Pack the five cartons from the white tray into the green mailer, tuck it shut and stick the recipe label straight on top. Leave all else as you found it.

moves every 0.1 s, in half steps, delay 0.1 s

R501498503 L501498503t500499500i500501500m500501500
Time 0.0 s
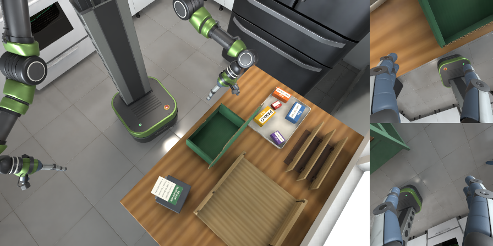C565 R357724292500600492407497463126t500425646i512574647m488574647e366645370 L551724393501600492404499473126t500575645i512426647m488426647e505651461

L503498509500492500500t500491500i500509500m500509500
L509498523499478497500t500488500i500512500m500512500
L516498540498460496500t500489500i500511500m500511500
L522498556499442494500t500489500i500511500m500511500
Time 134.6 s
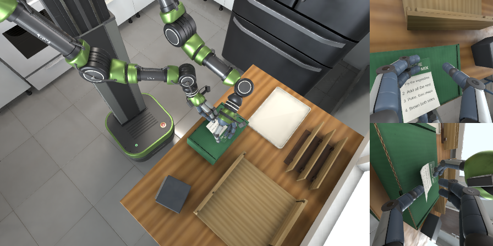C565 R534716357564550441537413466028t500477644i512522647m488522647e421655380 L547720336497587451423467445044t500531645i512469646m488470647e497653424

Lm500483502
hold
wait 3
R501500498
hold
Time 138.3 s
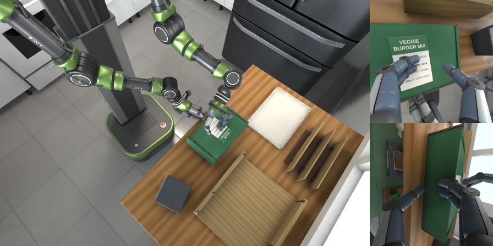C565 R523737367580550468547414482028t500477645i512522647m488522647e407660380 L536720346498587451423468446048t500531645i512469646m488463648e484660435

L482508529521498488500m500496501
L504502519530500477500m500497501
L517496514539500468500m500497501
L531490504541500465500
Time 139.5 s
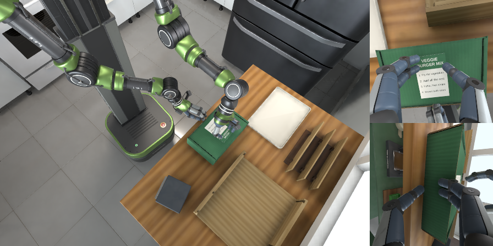C565 R524737367580550468547414482028t500477645i512522647m488522647e407660380 L551721341522595480420506441045t500531645i512469646m488469646e492655423

L498516499
L480508515
L462508530
L447508546t500501500
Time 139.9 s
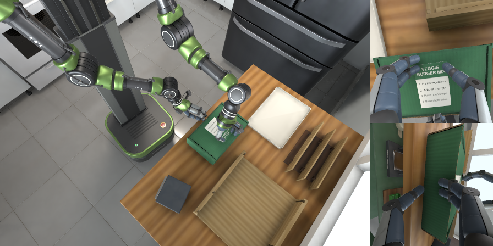C565 R523737367580550468547414482028t500477645i512522647m488522647e407660380 L553723339522595479420506440044t500531645i512469646m488469646e494654421

L436508555
L431508562t500502501
L428508562t500502501
L432508560m500500501
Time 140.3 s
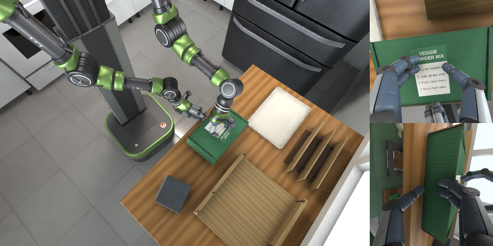C565 R524737367580550468547414482028t500477645i512522647m488522647e407660380 L545723346523595479420506440044t500531645i512469646m488470646e486658429

R494498501 L439504553t500502501
R478494504 L456484540t500502501
R453488509 L475458529500502500500t500502501
R424480516 L500424532494502498500
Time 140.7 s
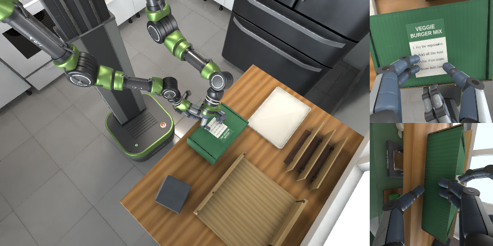C565 R523737367580550468547414482028t500477645i512522647m488522647e406661380 L537724354522595479420506440046t500532646i512469646m488469647e478662437

R402474520 L520402545487502494500t500499499
R402474520 L537404569478500490500
R415478517 L551414588473500486500
R443484512 L561428602470500484500
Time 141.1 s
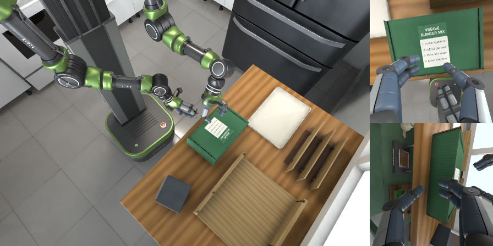C565 R509733370580551469547414482028t500477645i512522647m488522647e388664379 L539710361525593472420504441045t500532645i512469646m488470647e473663444

L564434605470500484500
L558446593471500485500
L546458575477500487500
L528472548
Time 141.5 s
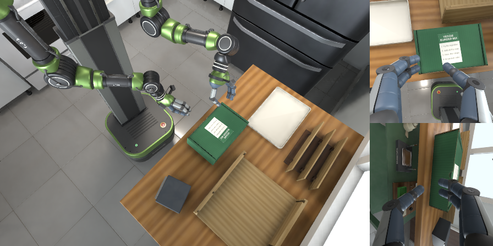C565 R504732372580550469547414482028t500477645i512522647m488522647e385664379 L548701374531586459420501441045t500532645i512469646m488470647e470664448

hold
hold
hold
hold
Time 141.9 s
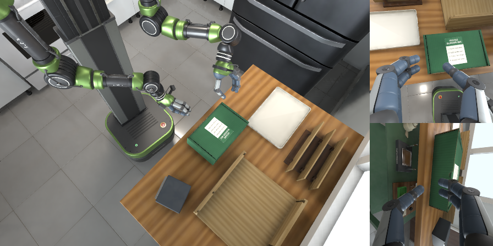C565 R504732371580550468547414482028t500477645i512522647m488522647e384664379 L552697380534582454420500441045t500532645i512469646m488470647e468664450

hold
hold
hold
R497500501
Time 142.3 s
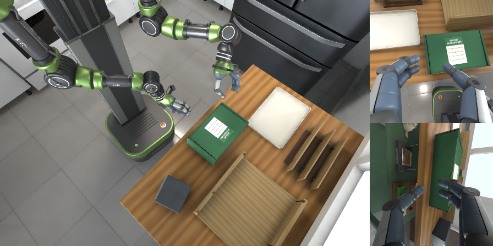C565 R504732371580550468547414482028t500477645i512522647m488522647e384664379 L552697380534582454420500440045t500532645i512469646m488470647e468664450

hold
hold
hold
hold
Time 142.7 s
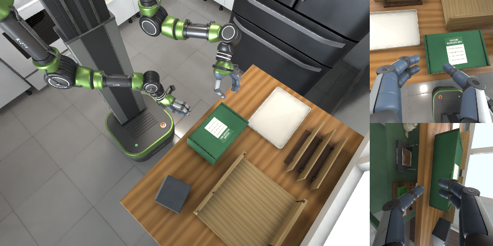C565 R504732371580550468547414482028t500477645i512522647m488522647e384664379 L552697380534582454420500440045t500532645i512469646m488470647e468664450

done
